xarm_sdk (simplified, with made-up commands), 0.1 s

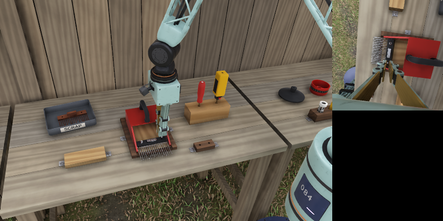R 541 -396 80, 0 0 -100, 0 -100 0, 10. Base. Camera 807 396 825, -26 -74 -61, -95 31 3
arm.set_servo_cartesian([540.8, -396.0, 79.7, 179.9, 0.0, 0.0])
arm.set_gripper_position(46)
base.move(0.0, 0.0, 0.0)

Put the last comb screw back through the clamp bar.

arm.set_servo_cartesian([540.7, -395.6, 77.8, 179.8, -0.2, 0.0])
arm.set_gripper_position(0)
base.move(0.1, 0.0, 0.0)
